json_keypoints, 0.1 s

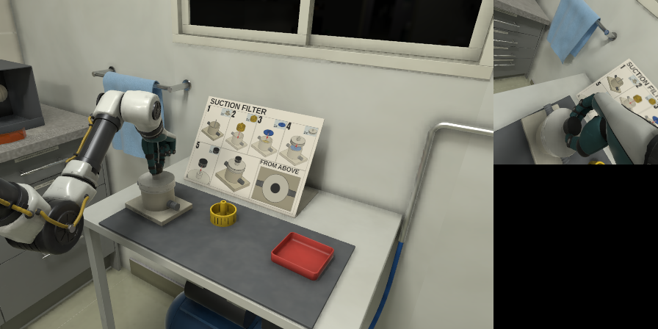R 573 -242 146, 0 -1 -100, 99 15 0, 28, tips 15 25 124, 24 68 126, 7 67 125, -10 40 59, -21 40 54. Base. Camera -234 -650 568, 89 17 -42, 20 -98 4
{"arm": {"points": [572.8, -240.6, 265.6, 549.1, -245.2, 145.6, 596.2, -238.0, 145.5], "thumb": [15.3, 25.0, 124.0], "index": [23.9, 67.9, 125.6], "middle": [6.6, 67.3, 125.3], "ring": [-10.0, 40.1, 59.0], "little": [-21.5, 40.0, 53.8]}, "base": [0.0, 0.0, 0.000]}

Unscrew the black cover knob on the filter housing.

{"arm": {"points": [571.7, -241.8, 264.6, 558.6, -252.0, 144.7, 584.0, -231.3, 144.6], "thumb": [15.7, 40.1, 120.3], "index": [22.6, 58.5, 123.4], "middle": [6.4, 58.4, 122.3], "ring": [-10.0, 40.9, 57.5], "little": [-21.3, 40.8, 52.8]}, "base": [-0.1, 0.0, 0.000]}
